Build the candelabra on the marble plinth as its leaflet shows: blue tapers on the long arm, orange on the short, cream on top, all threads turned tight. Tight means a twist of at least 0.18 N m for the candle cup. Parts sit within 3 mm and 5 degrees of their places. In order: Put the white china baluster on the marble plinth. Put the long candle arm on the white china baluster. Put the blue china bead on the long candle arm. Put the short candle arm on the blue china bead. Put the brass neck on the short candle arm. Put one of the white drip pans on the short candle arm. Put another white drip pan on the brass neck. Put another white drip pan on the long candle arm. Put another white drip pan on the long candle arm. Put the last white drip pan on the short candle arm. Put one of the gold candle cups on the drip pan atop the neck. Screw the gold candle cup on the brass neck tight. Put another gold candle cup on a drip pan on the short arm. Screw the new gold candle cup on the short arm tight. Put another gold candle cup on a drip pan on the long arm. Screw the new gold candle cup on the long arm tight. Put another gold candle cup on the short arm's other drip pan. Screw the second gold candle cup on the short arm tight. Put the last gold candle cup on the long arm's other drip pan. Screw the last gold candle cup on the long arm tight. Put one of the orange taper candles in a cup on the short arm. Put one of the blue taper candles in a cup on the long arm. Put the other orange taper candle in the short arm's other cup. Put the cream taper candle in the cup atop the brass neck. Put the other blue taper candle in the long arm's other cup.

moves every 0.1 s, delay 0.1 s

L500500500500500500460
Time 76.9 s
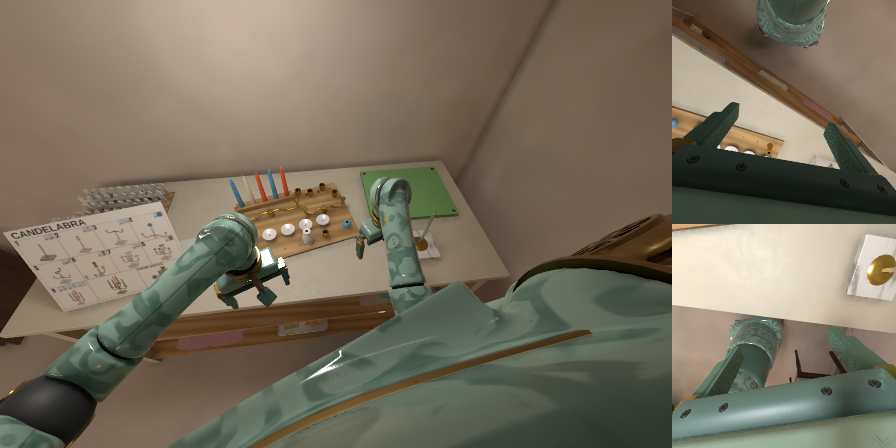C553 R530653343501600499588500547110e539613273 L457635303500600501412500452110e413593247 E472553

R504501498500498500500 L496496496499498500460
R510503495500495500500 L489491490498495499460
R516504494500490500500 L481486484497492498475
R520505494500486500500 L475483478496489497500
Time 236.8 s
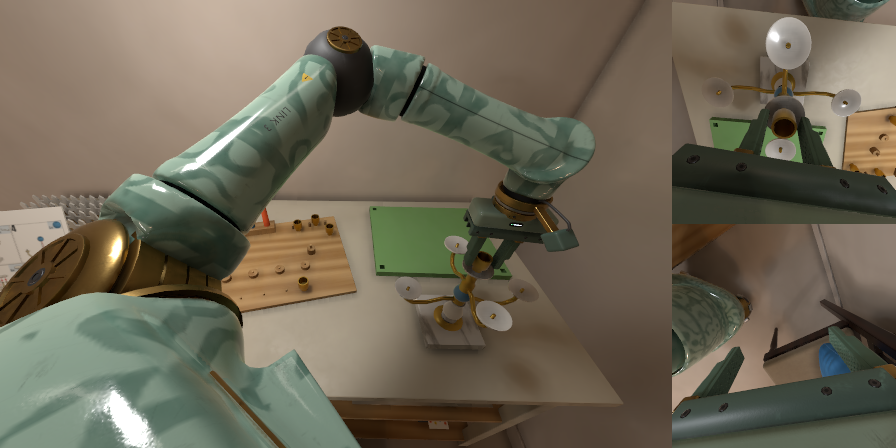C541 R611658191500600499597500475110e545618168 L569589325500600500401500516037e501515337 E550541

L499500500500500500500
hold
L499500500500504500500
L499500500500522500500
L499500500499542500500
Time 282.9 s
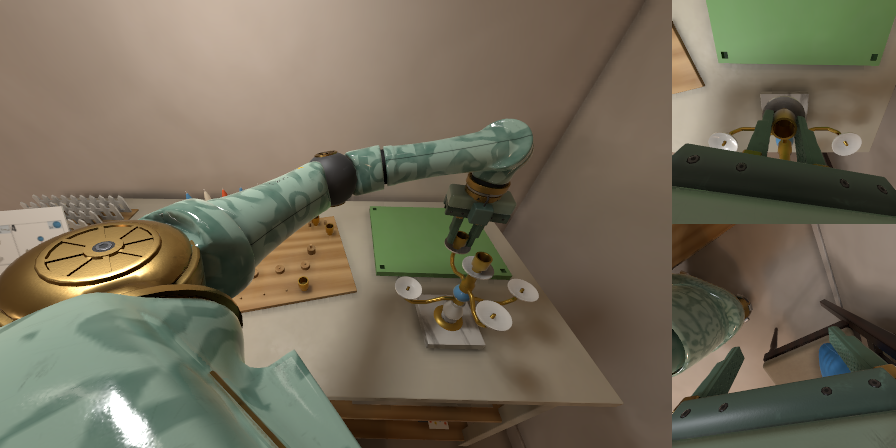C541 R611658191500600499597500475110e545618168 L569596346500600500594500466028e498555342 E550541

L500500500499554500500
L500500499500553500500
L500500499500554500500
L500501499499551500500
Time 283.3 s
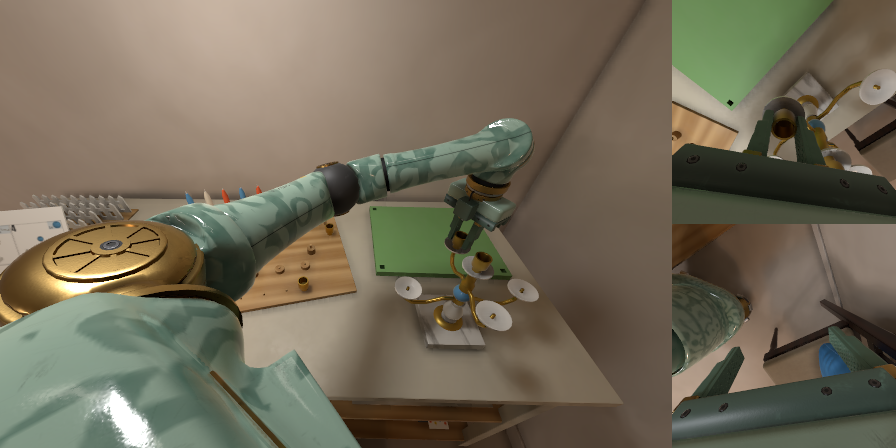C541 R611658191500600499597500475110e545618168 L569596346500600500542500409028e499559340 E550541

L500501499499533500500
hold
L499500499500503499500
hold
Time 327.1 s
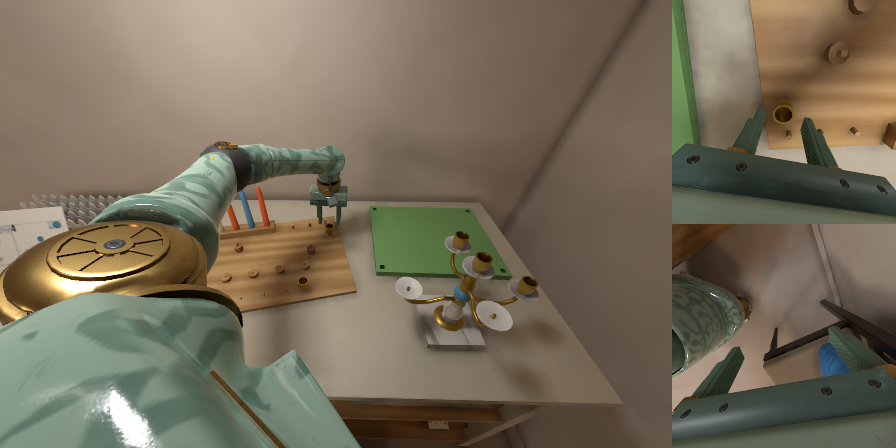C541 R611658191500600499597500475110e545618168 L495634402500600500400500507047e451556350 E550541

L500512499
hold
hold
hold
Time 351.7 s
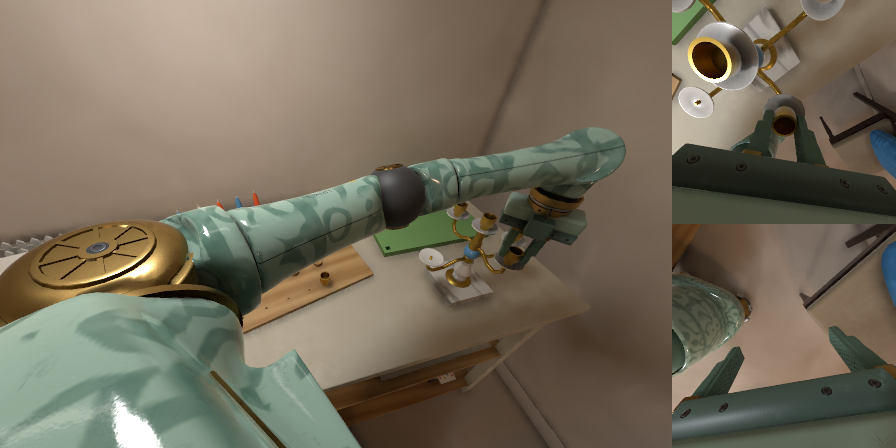C541 R611658191500600500597500475110e545618168 L592595335500600499577499436027e521551324 E550541

L500501504500556500500
L499502504500552500500
L499501504500532500500
L499501503500512500500
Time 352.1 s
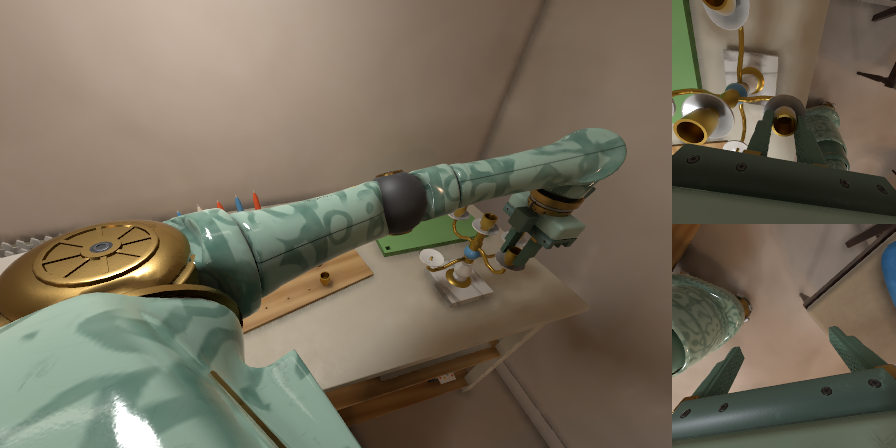C541 R611658191500600500597500475110e545618168 L592596335500600500508500400027e522553323 E550541

hold
hold
L499501504500499500511
hold
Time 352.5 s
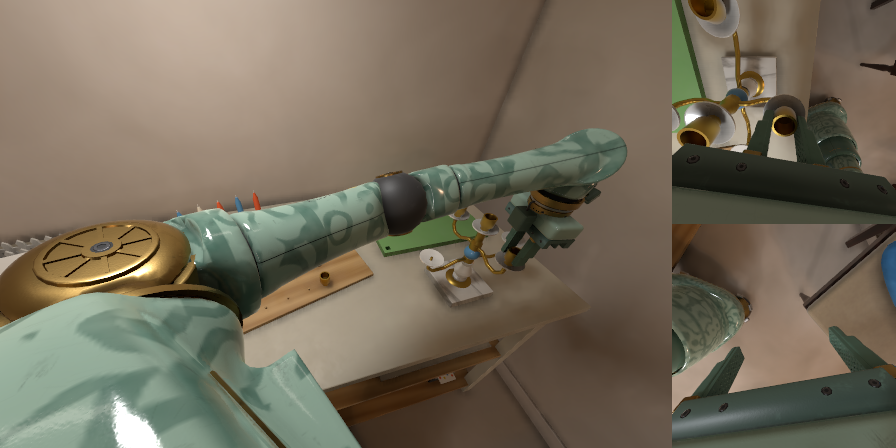C541 R611658191500600500597500475110e545618168 L592596335500600500506500400027e522553323 E550541

hold
hold
L500499499500497500500
L500499499500477500500
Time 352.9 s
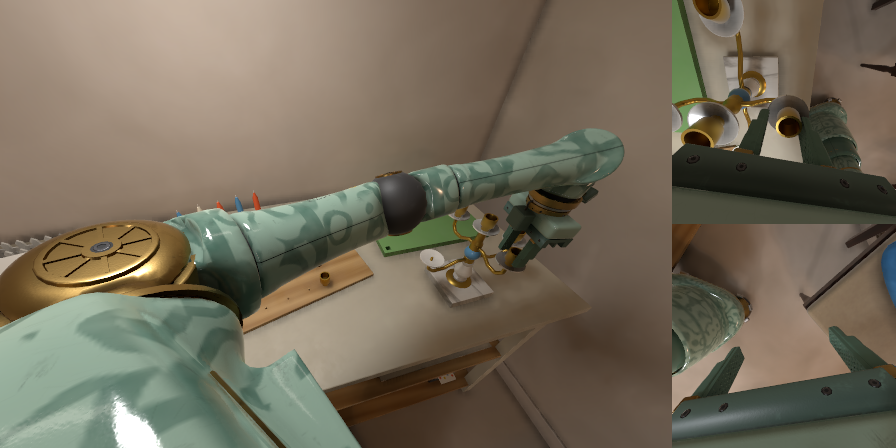C541 R611658191500600500597500475110e545618168 L592596336500600500508500400038e522553323 E550541

L500499500500456500500
L499499500500446500500
L499500500501444500500e498494505
L500500500501445500500
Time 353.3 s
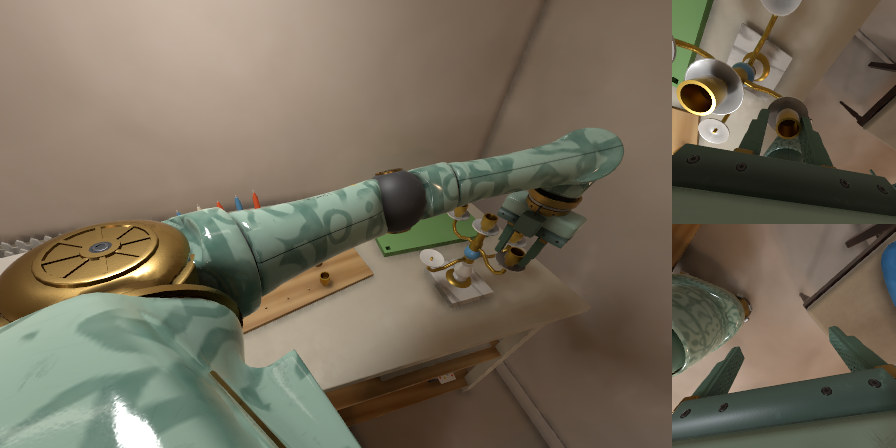C541 R611658191500600500597500475110e545618168 L592596336500600500566500425038e521552323 E550541

L500499500500445500500
L500499500500444500500
L499499500500444501500
L499499500500445501500
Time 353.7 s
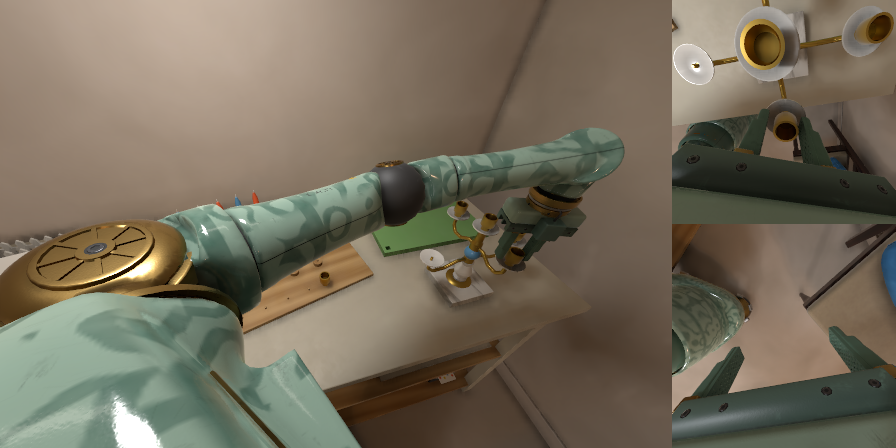C541 R611658191500600499597500475110e545618168 L592596336500600500600500509038e521549324 E550541

L500500500501445500500
L500500500501444500500
L499499499500444500500
L499499499500445500500
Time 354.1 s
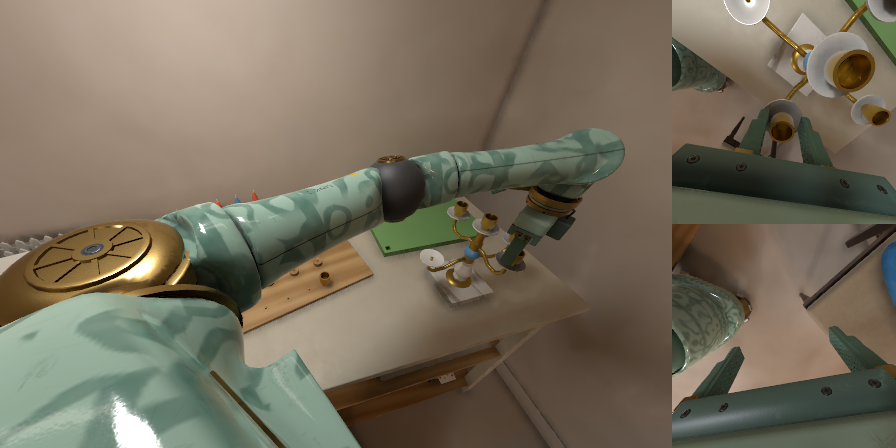C541 R611658191500600499597500475110e545618168 L592596336500600500560500580038e520548325 E550541

L500499500500445501500
L500499500500445501500e501491499
L500500499500444500500
L499499500501444500500
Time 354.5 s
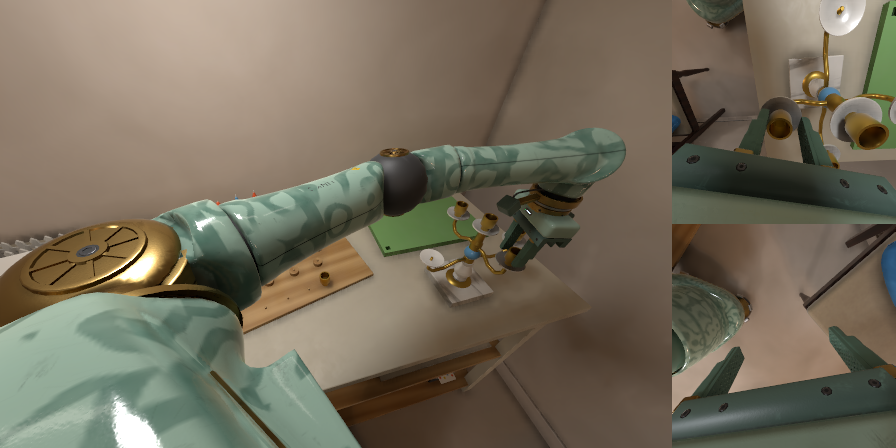C541 R611658191500600499597500475110e545618168 L592596336500600500481500598038e520545325 E550541

L499500500500445500500
L500499500500445500500
L500499500500445500500
L499500500501444500500
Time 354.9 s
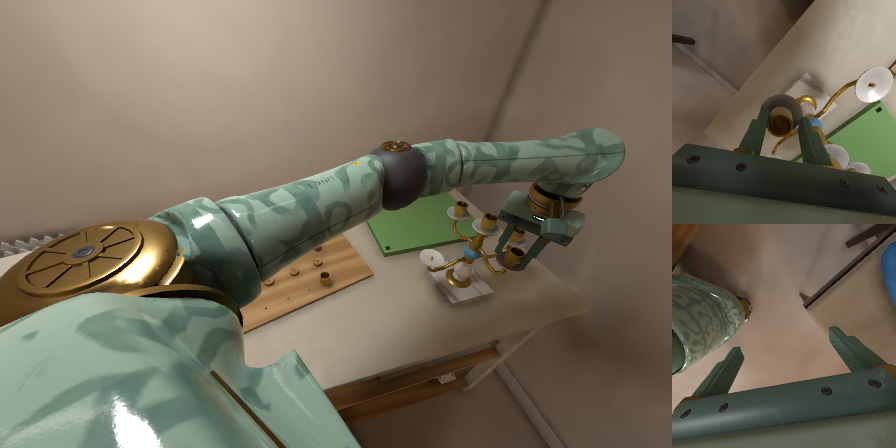C541 R611658191500600499597500475110e545618168 L592596336500600500414500552038e520543326 E550541

L499500500501444501500
L500499500500445500500
L500499500500449500500e499491500
L499499500500468500500
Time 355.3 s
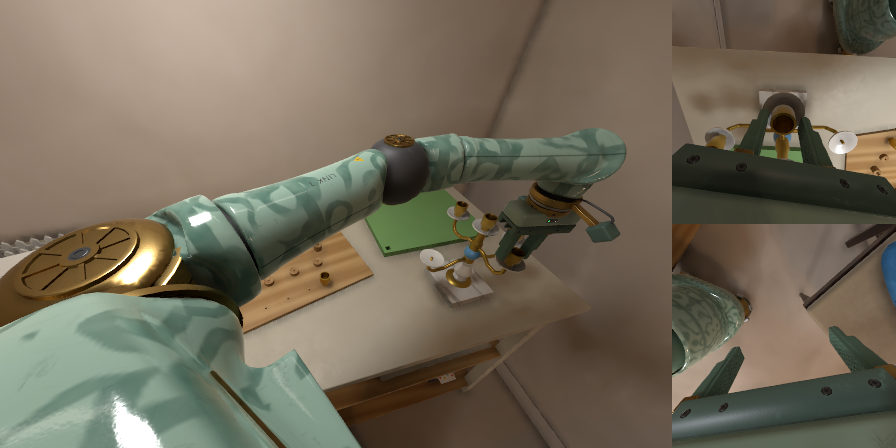C541 R611658191500600499597500475110e545618168 L592596336500600500402500482038e520542326 E550541

L499499500500488500500
hold
hold
L500499500500501500479
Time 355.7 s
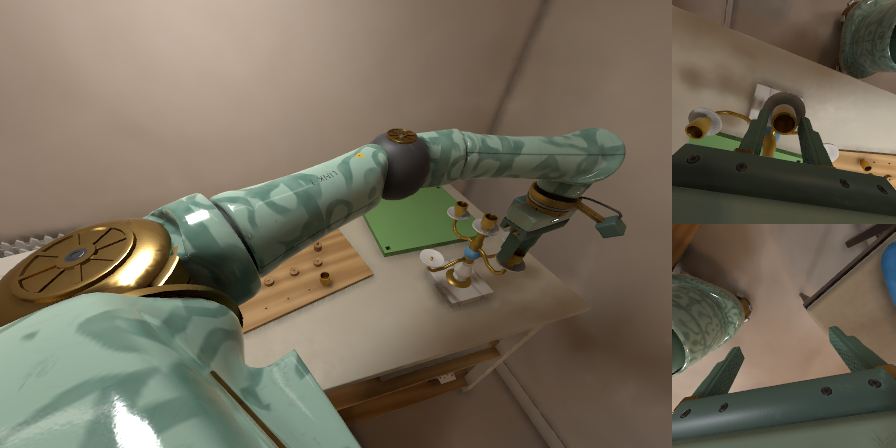C541 R611658191500600499597500475110e545618168 L592596336500600500407499463038e520540326 E550541

hold
hold
hold
L499500499500504500500
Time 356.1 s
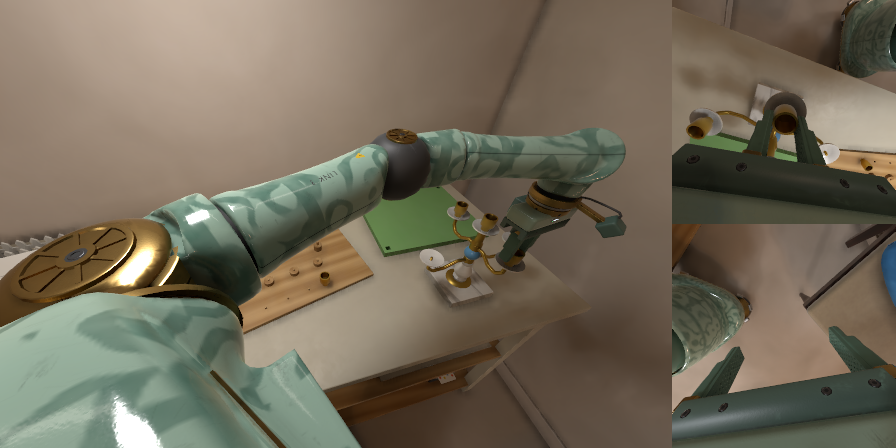C541 R611658191500600499597500475110e545618168 L592596336500600500407500463028e520540326 E550541

L499500499500523500500
L499500499500543500500
L499500499500553500500
L498500499499556500500
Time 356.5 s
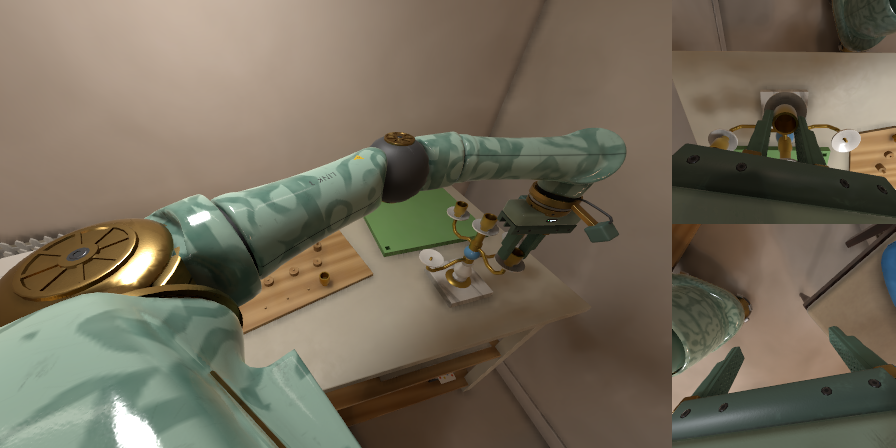C541 R611658191500600499597500475110e544618168 L592596336500600500400500505028e520541326 E550541

L497500499499556500500
L497500500499556500500
L498500502500556500500
L498500503500555500500
